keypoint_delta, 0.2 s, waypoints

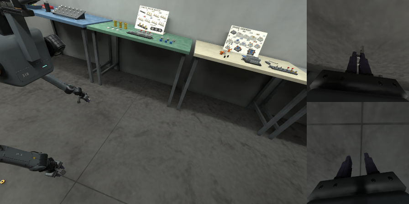R -527 1097 403, 1 98 20, -10 20 -98, 39. L -616 1055 1172, 18 90 39, -95 6 29, 12. Base. Camera 1232, 10 63 77, 99 -16 0

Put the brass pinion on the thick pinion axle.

R444532497506501495500500496 L500500500511499496488500503 B500500500
